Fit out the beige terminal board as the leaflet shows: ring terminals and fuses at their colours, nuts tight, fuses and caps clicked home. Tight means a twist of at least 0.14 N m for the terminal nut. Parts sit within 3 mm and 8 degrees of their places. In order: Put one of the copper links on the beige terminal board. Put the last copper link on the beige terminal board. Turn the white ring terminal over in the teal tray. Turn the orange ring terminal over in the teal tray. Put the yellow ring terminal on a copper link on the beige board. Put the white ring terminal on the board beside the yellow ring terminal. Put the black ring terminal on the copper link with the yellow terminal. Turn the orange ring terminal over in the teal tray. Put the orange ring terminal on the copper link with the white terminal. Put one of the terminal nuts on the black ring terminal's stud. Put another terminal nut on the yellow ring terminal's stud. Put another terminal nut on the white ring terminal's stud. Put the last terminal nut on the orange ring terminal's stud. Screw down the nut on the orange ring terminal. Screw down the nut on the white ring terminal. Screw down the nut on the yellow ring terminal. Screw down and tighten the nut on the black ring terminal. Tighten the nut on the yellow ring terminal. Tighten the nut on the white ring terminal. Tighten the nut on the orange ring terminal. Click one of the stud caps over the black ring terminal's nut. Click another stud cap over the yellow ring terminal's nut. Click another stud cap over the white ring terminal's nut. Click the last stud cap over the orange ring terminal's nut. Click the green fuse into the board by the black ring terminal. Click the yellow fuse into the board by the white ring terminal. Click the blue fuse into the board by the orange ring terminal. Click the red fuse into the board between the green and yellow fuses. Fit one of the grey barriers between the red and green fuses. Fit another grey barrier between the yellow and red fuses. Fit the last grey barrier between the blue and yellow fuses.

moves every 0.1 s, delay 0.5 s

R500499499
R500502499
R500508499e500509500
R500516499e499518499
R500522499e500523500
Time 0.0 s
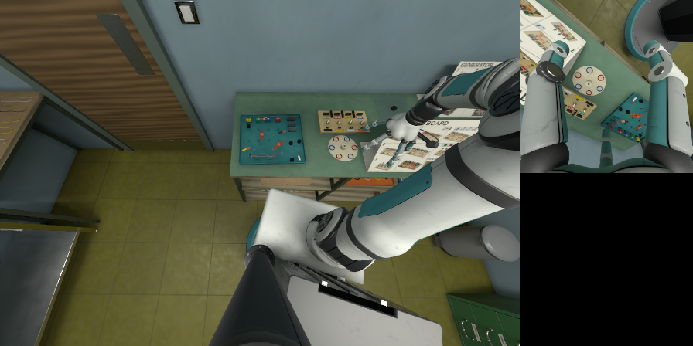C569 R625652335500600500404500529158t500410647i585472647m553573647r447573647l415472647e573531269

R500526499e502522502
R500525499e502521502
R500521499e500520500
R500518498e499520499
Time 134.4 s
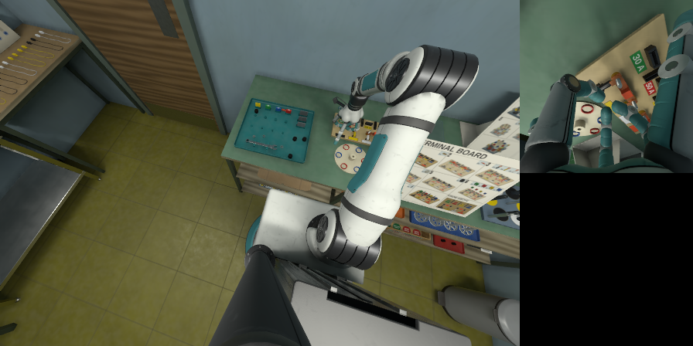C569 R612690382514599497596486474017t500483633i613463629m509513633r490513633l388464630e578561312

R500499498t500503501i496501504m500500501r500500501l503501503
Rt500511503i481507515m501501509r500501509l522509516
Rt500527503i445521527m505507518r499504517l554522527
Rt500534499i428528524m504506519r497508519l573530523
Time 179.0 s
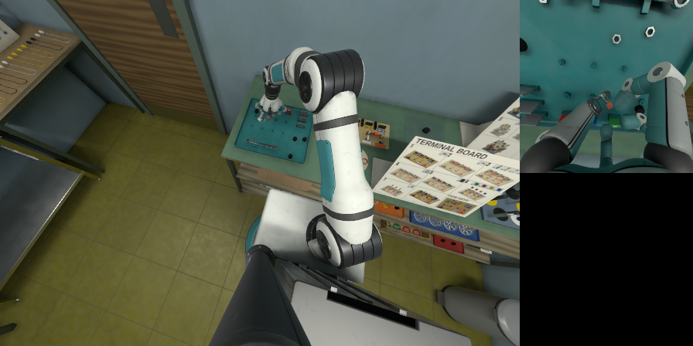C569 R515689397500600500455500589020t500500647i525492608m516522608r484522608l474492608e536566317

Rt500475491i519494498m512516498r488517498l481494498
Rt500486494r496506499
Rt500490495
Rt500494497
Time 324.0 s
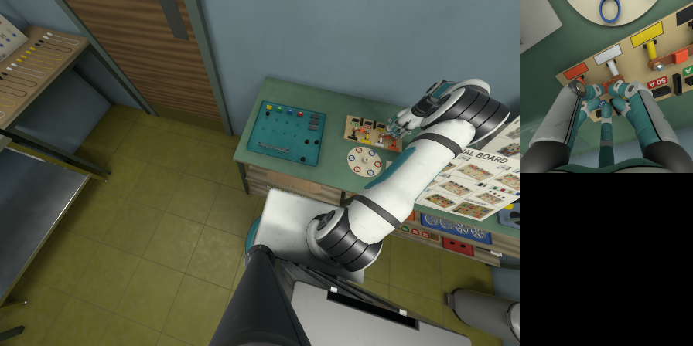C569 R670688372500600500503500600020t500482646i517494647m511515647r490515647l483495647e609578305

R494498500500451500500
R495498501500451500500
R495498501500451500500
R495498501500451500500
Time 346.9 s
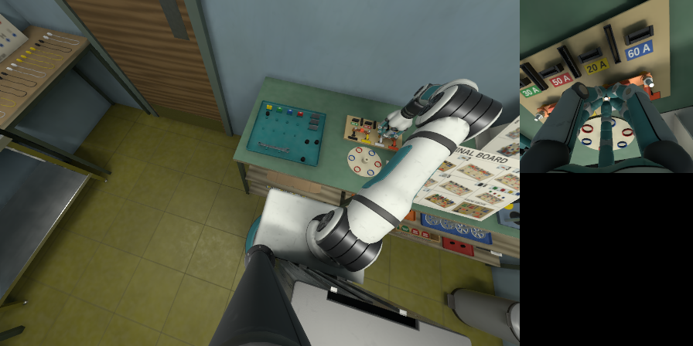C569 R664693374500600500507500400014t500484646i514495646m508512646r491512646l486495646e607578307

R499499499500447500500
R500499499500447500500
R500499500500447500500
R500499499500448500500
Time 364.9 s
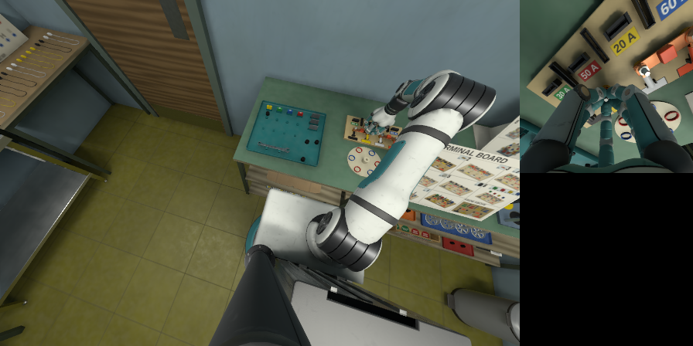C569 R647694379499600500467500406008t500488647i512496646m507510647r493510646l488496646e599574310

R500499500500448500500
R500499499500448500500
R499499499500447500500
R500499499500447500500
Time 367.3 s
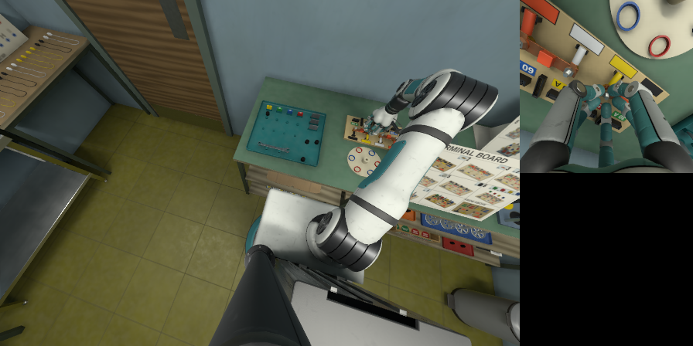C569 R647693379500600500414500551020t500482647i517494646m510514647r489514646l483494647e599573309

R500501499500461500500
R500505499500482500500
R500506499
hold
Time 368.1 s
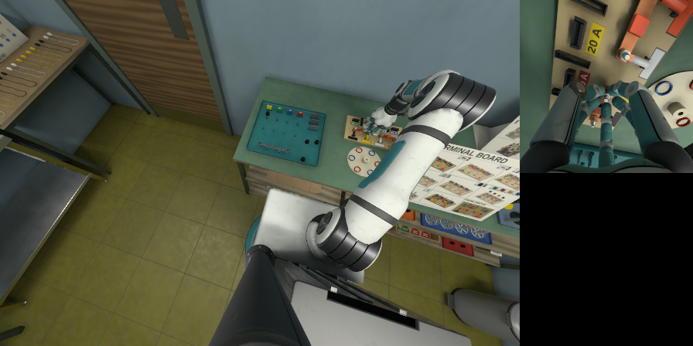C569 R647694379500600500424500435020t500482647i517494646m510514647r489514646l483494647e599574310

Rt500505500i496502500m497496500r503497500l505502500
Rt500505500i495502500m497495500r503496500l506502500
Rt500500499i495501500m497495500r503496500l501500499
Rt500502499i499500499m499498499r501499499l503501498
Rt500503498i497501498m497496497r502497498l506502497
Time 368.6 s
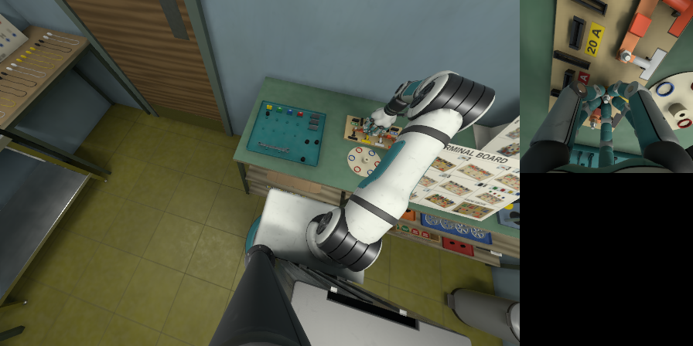C569 R647695379500600500423500436015t500485647i515495647m509513647r491513646l485495647e599574310

Rm498497497r501498498
R500499499500513500500i497501498
R500499499500534500500l505501497
R499500499500548500500
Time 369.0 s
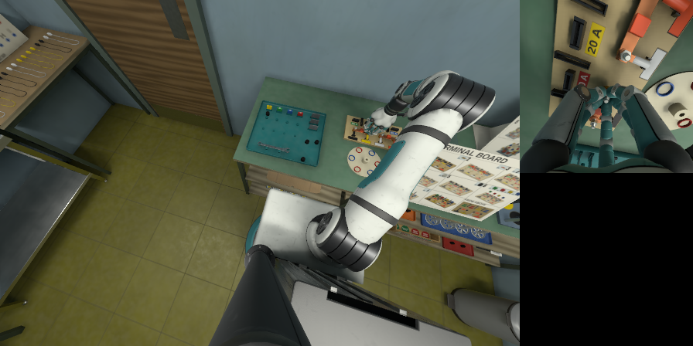C569 R647695379500600500423500436011t500486647i512496648m507511648r492511647l487496648e599574310

R499500499500552500500
R500499499500553500500
R500499499500553500500
R500499499500553500500
R500499499500552500500
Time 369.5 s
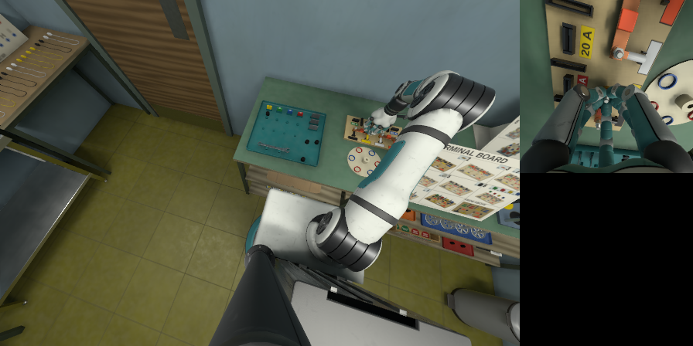C569 R647695379500600500411500455010t500487647i512496647m508510647r492511647l488497648e599574310

R500499499500552500500
R500499499500553500500
R500499499500553500500i497502498m497497497l505499498
R500499499500552500500
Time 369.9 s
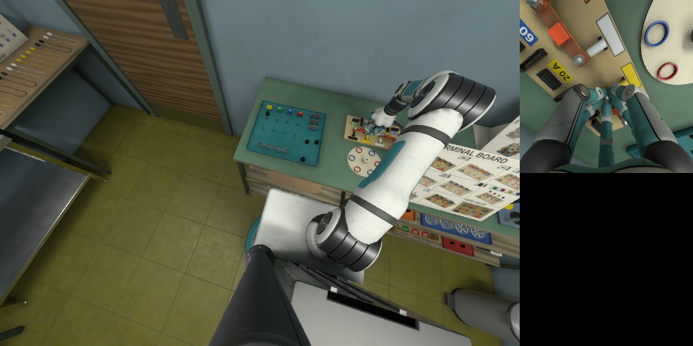C569 R647695379500600500405500531010t500487647i512496647m508510647r492511646l488496647e599574310

R500500499500552500500
R500500499500553500500
R499500499500553500500
R500500499500552500500
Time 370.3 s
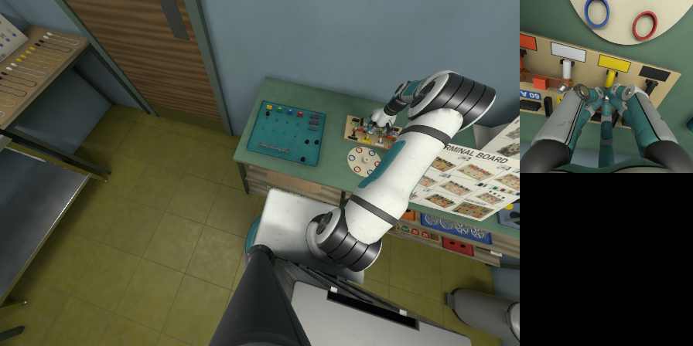C569 R647695379500600500455500589010t500487647i512496647m508510647r493511646l488497647e599574310

R500500499500552500500
R500500499500553500500
R500500499500553500500i497501499m497498499r502498498l504501498
R500500499500552500500
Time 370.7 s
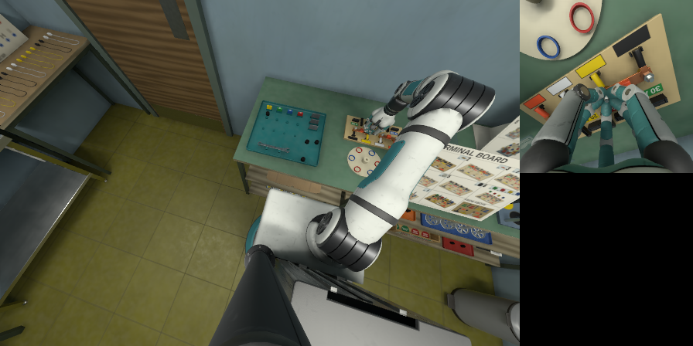C569 R647695379500600500531500595009t500487647i512496646m507510646r493510646l488496647e599574310

R500500499501552500500
R500500499501553500500
R500500499500553500500
R500500499500553500500
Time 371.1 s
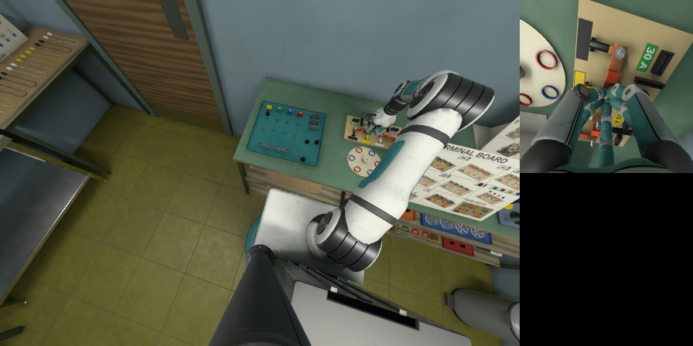C569 R647695379500600499589500546009t500487647i512496646m507510646r493510646l488496647e599574310

R500500499500552500500
R500500499500552500500
R500500499500553500500
R500500499500553500500
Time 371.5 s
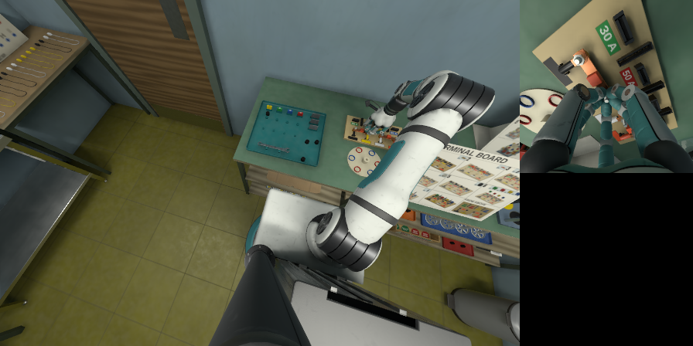C569 R647695379500600500595500470009t500487647i512496646m507510646r493510645l488496647e599574310

R500500499500552500500
R500500499500546500500
R500500498500527500500
hold
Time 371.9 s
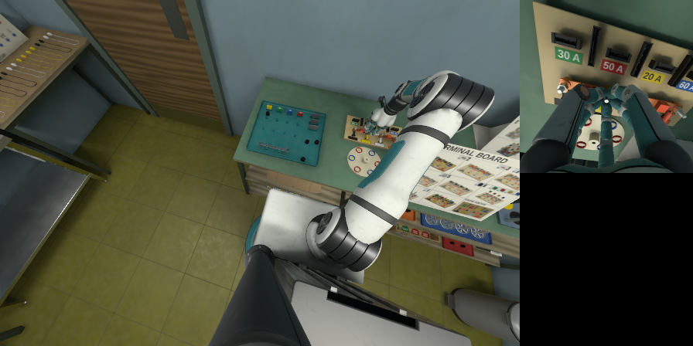C569 R647695379500600500546500411009t500487647i512496646m507510646r493510645l488496647e599574310

hold
R500496499m498498499r501499500l503501499
R500493499500496500500t500501500i499500500m499499500r500499500l501501500
R500494499500478500500t500499500i501500500m501501500r500501500l499500500
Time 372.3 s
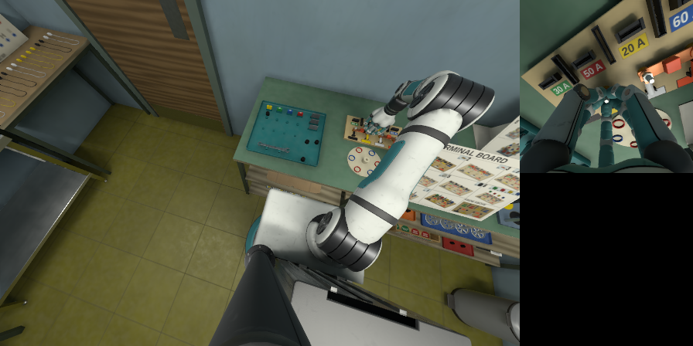C569 R647695379499600500474500404009t500488646i512496646m507510646r493510645l488496647e599574310

R500497499500458499500t500495500i504499500m503504500r497504500l495498500
R500499499500449499500t500495500i505498500m503504500r497505500l495498499
R499499499500448500500t500496500r497504501
R499499499500448501500m502502500
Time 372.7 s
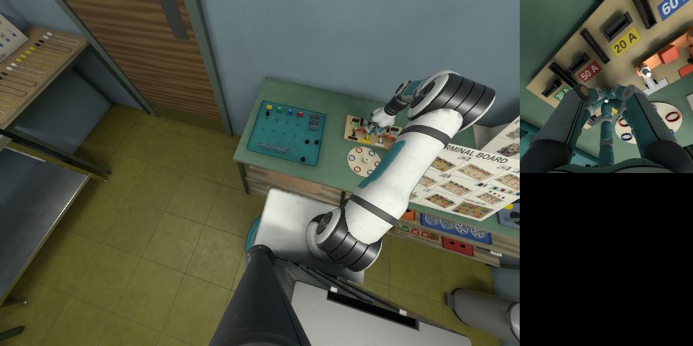C569 R647694379499600500466500406008t500488646i511496646m507510646r493510645l489496647e599574310

R500499499500447500500
R500499499500447500500i501500500
R500499500500448500500
R500499500500448500500
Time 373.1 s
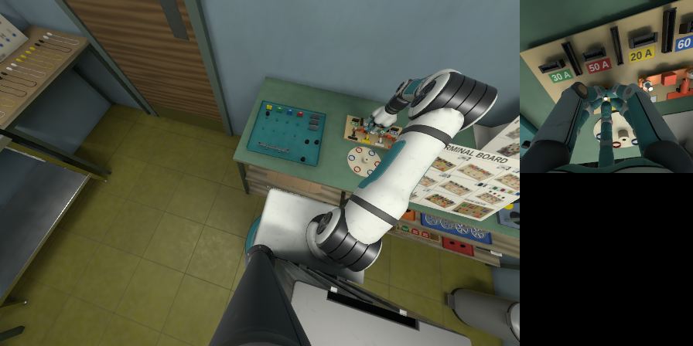C569 R647693379500600500516500401015t500484646i514496646m509512646r491513646l486495647e599573309

R500499499500447500500
R499499499500447500500
R500499499500448500500
R500499499500448501500
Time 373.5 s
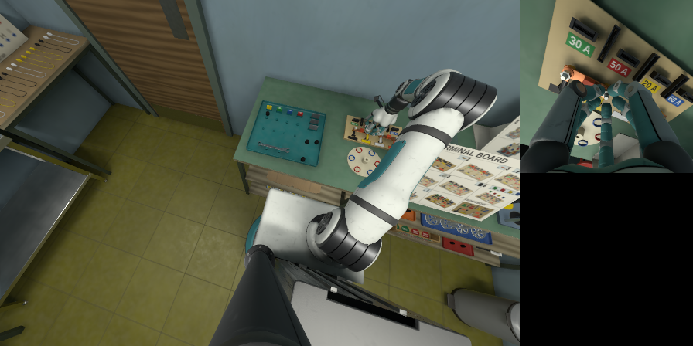C569 R647693379500600499581500442020t500482646i517494646m511514646r489515646l483494646e599573309

R500499499500448501500
R500499499500448500500
R500499499500447500500
R499499499500447500500
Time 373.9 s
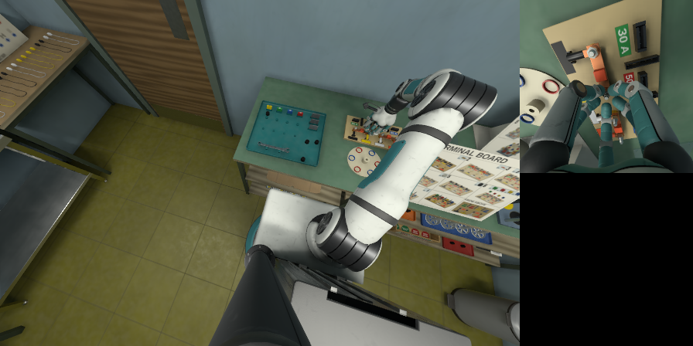C569 R647693379501600500599500516020t500482646i517494646m511514646r489515646l483494646e599573309

R499499499500448500500
R500499499500448500500
R500499499500447500500
R500499499500447500500
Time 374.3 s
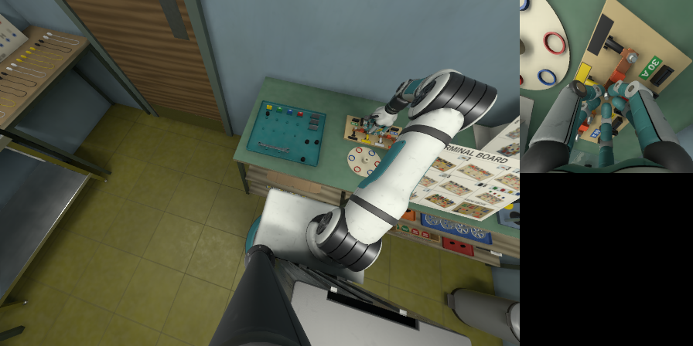C569 R647693379500600500559500581020t500482646i517494646m511514646r489515646l483494646e599573309

R499499499500448500500
R499499499500448500500
R500499499501447500500
R500499499501447500500
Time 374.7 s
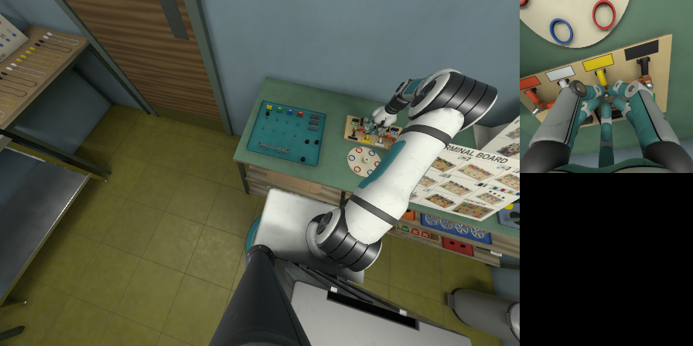C569 R647693379500600500485500599020t500482646i517494646m511514646r489515646l483494646e599573309

R500499499500448500500
R500499499500448500500
R500499499500447500500
R500499499500448500500
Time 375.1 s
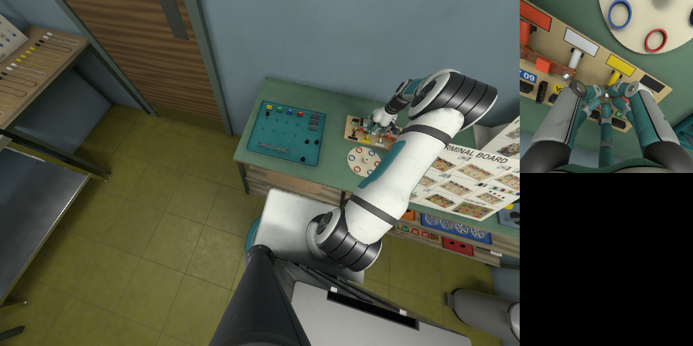C569 R647693379500600500419500559020t500482646i517494646m511514646r489515646l483494646e599573309

R499502499500461500500
R499506499500482500500
R500505499
hold
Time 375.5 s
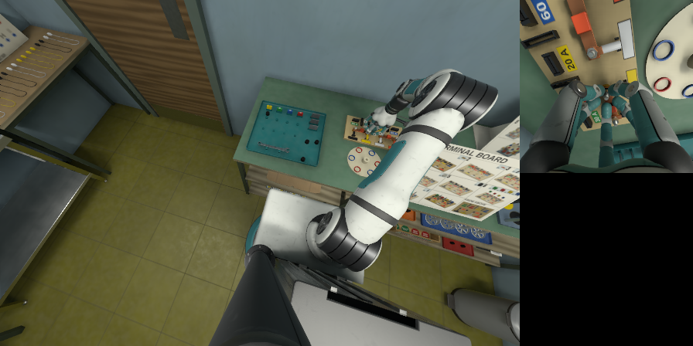C569 R647693379500600500401500485020t500482646i517494646m511514646r489515646l483494646e599573309

R500499499
hold
hold
Rt500504500i497501500m498497500r502497500l503501500
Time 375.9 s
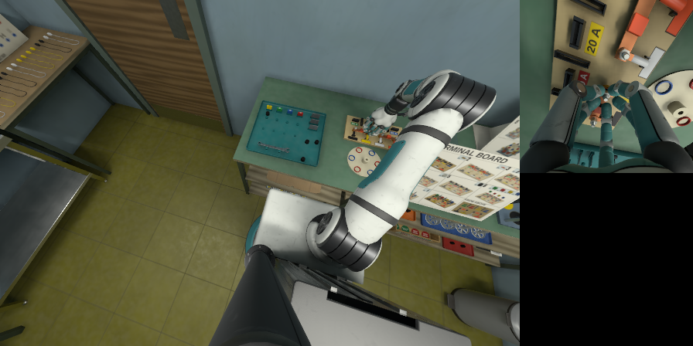C569 R647694379500600500424499435020t500482646i517494646m511514646r489515646l483494646e599574310

Rt500505500i496501500m497496500r503496500l504502500
Rt500505500i495501500r503496500l504502500
Rt500505500i495502500m497496500r503496500l505502500
Rt500500499i495502500m497496500r503496500l505501500
Rt500499500i495502500m499500500r500499500l500500499
Rt500504498i496501497m498497497r503496497l504501497
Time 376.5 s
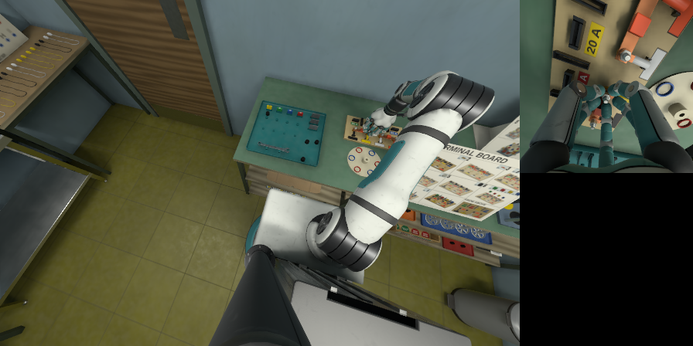C569 R647695379500600500424500436019t500483647i517495647m510514646r490514647l484494646e599574310

hold
R500500500500513500500i497501497m498497498
R499500499500534500500t500503499
R499500499500548500500m498498499
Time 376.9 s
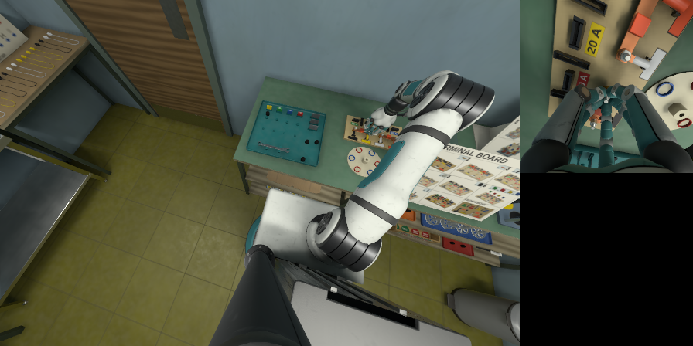C569 R647695379500600500424500436011t500487647i512496647m508511647r492511648l487496647e599574310

R500500499500553500500
R500500499500553500500
R500500499500553500500
R500500499500553500500
